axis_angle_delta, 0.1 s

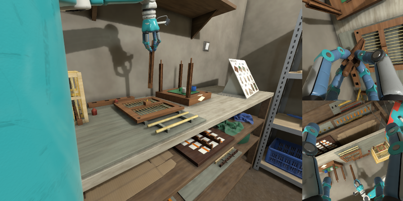R 368 -203 295, -15 62 -77, -39 68 62, 126, tips 0 -73 123, 72 0 123, 0 72 123, -72 0 123. L 509 608 299, 26 20 -94, 47 -88 -6, 12, tips 0 13 122, 14 0 122, 0 -13 122, -14 0 122. Base. Head 55 16. Camera 131 77 215, 55 79 -28, 82 -57 0

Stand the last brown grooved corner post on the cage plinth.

right position: 0.0 0.0 0.0; thumb: 0.0 0.0 0.0; middle: 0.0 0.0 0.0
left position: 3.4 -1.8 0.7; rotation: -0.11 0.08 -0.99 7.6; gripper: 0.0; thumb: 0.0 -0.9 -0.4; index: -1.1 0.0 -0.5; middle: -0.1 1.5 -0.9; ring: 1.6 0.0 -0.9
base: 0.0 0.0 0.0
